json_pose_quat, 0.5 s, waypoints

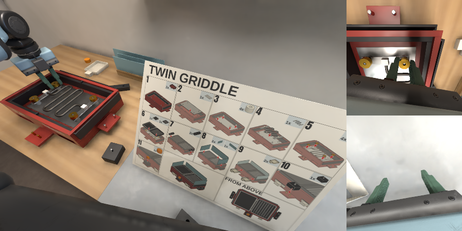R 282 -462 114, 1 0 -100, -26 -97 0, 80. L 570 566 78, 1 0 -100, 89 -45 1, 24. Base. Head 10 50. Camera 199 13 428, 63 11 -77, 17 -98 0
{"right": {"position": [0.282, -0.462, 0.114], "rotation": [0.000, -0.992, 0.130, -0.004], "gripper": 0.080}, "left": {"position": [0.570, 0.566, 0.078], "rotation": [0.005, 0.852, 0.523, 0.003], "gripper": 0.024}, "base": [0.000, 0.000, 0.000], "head": [0.175, 0.876]}

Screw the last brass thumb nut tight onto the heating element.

{"left": {"position": [0.572, 0.566, 0.077], "rotation": [0.002, 0.818, 0.576, 0.003], "gripper": 0.033}}
